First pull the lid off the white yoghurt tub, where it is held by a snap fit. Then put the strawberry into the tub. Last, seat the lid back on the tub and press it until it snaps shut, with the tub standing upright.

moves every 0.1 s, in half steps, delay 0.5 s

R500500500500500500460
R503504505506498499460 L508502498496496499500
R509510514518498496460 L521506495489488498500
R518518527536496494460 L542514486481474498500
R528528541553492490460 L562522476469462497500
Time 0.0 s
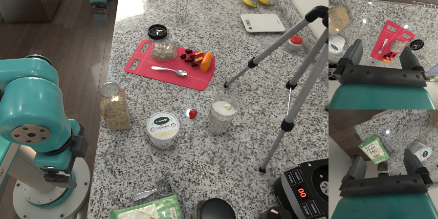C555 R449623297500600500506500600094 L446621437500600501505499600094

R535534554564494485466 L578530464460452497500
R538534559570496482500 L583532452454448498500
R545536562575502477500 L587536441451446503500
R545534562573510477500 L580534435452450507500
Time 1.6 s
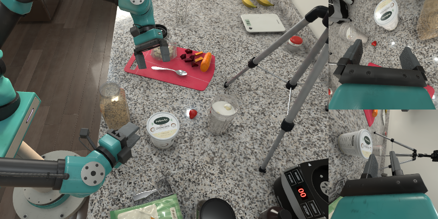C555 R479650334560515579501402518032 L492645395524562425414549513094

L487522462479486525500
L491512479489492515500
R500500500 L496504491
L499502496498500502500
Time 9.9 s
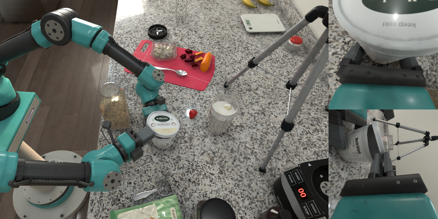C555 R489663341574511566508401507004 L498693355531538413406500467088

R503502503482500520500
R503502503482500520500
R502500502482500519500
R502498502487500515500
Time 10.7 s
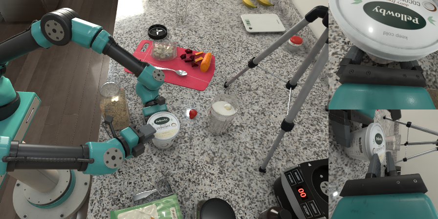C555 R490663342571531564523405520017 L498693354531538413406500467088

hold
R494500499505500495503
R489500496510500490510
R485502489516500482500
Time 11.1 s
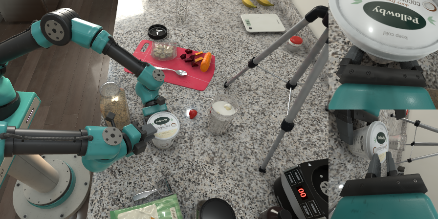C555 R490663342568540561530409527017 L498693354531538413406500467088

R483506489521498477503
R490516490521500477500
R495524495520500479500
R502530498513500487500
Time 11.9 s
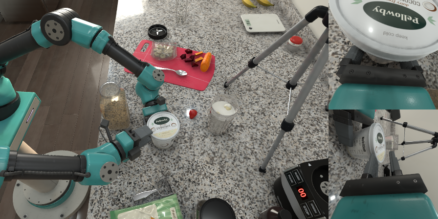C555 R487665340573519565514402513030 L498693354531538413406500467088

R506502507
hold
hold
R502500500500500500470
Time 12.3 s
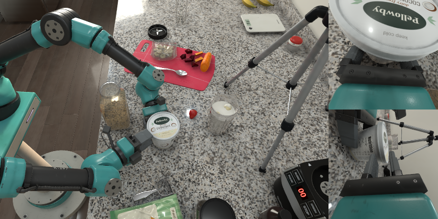C555 R488671341574511566508401507030 L498693354531538413406500467088

hold
R500500500
hold
hold
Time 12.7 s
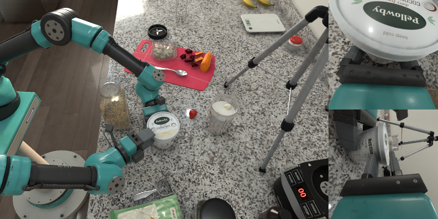C555 R489671342574511566508401507030 L498693354531538413406500467088

hold
hold
hold
R500498500
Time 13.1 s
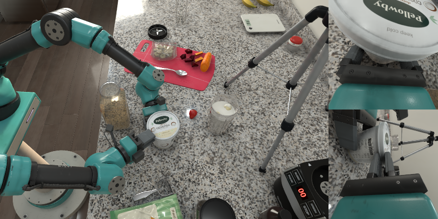C555 R490671342574511566508401507012 L498693354531538413406500467088

R500494500
R500488500
R500484500
R500480500
R500480500
R500478498
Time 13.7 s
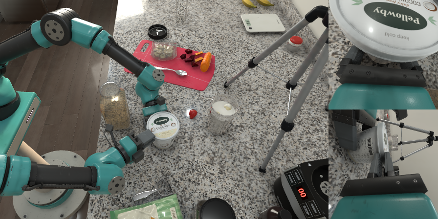C555 R489671342574510566508401507011 L498693354531538413406500467088

R501478496
R503482495
R503490495
hold
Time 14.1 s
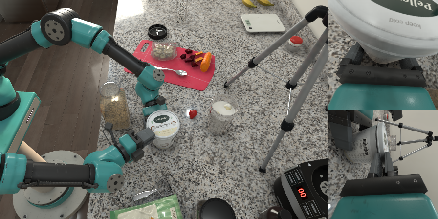C555 R489667342574511566508401507011 L498693355531538413406500467088

R500498498
hold
hold
R510494491502500498500 L500498500500500500510
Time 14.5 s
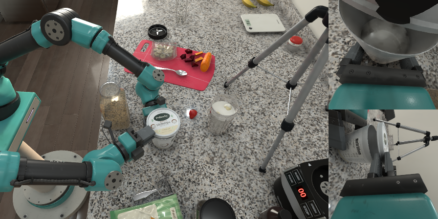C555 R490663341574511566508401507011 L498693354531538413406500467088

R526488478
R544484457501500496500 L499498504
R558478442503500493500 L496502511
R566478428502500491500 L492500520
R564476420 L489494531
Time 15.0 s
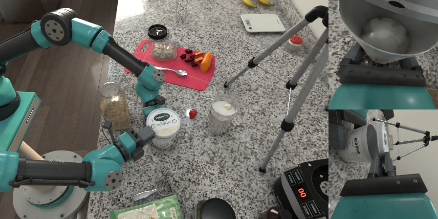C555 R490663341574511566508401507011 L498693355531538413406500467088

R554480412499502496500 L485486544
R541480409 L483476553
R518484408498502502500 L484458557502498500500
R497486415500502508500 L491442561506496501493
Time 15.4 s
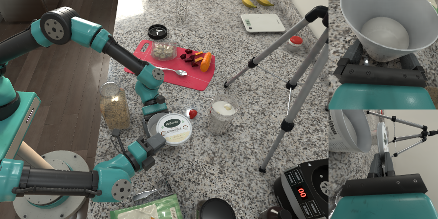C555 R500659330574507567504400506011 L497693356531538413406500467094

R486490438500502508500 L508432564513492503500
R485496460499500506500 L528432568518488506493
R490498482499500504500 L556452565523480509493
L579482560527474512493
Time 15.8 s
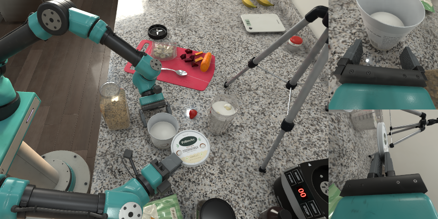C555 R511654311574506567502400506011 L494689366531538413406500466094

R500500500 L589514541525472513493
L588536525523472511493
L566538510516480509493
R500500500500498500500 L541526499511486504493
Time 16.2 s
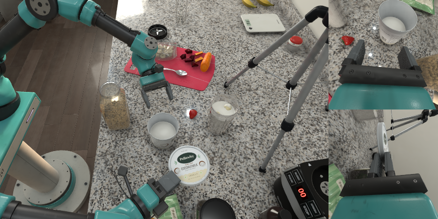C555 R508653299574510566507400507011 L498675381536548420409501459080

L522516497506492501492
L508508498
L502504500500498500500
hold
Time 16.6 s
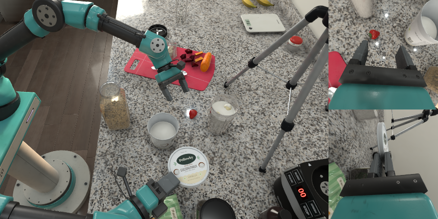C555 R508653298574510566508401507011 L516678389545564438418502443066

hold
hold
L509508494500496500500
L517516486500490502500
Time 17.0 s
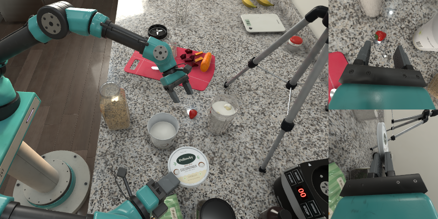C555 R508653298574511567508401507011 L520681389547567442421503439058

L527528475498486502500
L534534468498484500500
L535540465498488500500
L532536468500492500500
L525534476
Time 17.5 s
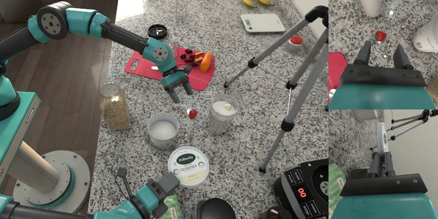C555 R508653298574511567508401507011 L521681388548567443422503438058

L518524481
L514514489
L508508492
hold
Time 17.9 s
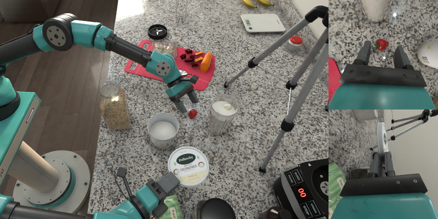C555 R508653298574511567508401507011 L527688382552567447428501430058

hold
L500500500500500500497
hold
hold
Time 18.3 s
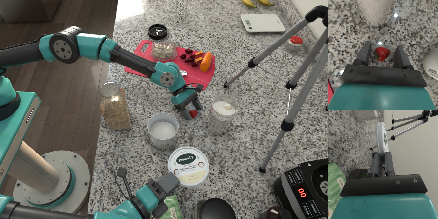C555 R508653298574511567508401507011 L532694378553567448429501429058

L500500500500500500497
hold
L500500500500500500497
hold
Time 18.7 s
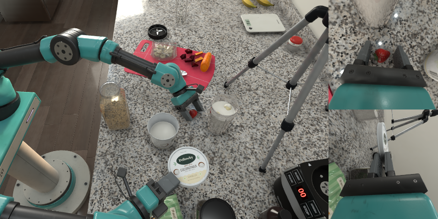C555 R508653298574511567508401507011 L532695377553567448429501429055

L500500500500500500497
hold
L500500500500500500497
hold
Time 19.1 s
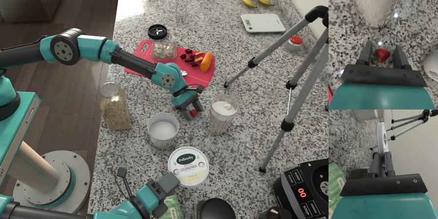C555 R508653298574511567508401507011 L532695377553567448429501429049

L500500500500500500497
hold
L500500500500500500497
hold
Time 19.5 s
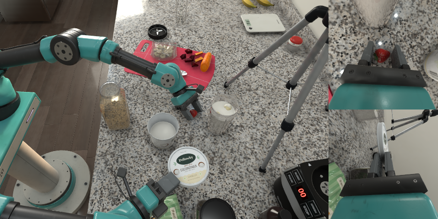C555 R508653298574511567508401507011 L532695377553567448429501429043

hold
L500500500500500500497
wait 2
L495494505
L490486509
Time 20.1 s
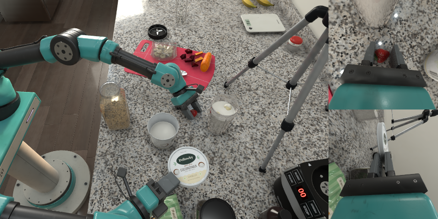C555 R508653298574511567508401507011 L532695377553567448429501429038

L485466514500502498500
L480450513503504497500
L474428504513512493500
L469414489523524491500
L461408474533536492500
L452414462543544492500
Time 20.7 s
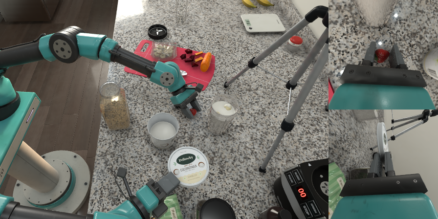C555 R508653298574511567508401507011 L531693378553567448429502429037

L439422448550548493500
L432438444551548497500
L429454438551550501500
L428470434554550502500
